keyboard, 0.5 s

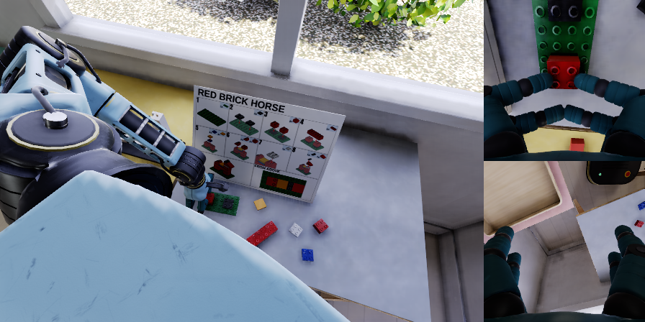R 471 278 -190, 0 100 0, -77 0 64, 112, tips 19 -66 131, 19 66 131, -19 66 131, -19 -66 131. L -127 698 268, 0 100 1, -19 1 -98, 19, tips 19 17 110, 19 -19 110, -19 -6 104, -19 6 104. Base. Head 40 60. Camera 727, 0 87 50, 100 0 0

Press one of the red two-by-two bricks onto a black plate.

L> d1 f8 x15 thumb 0 -2 -1 middle 0 2 -2 ring 0 -2 -2
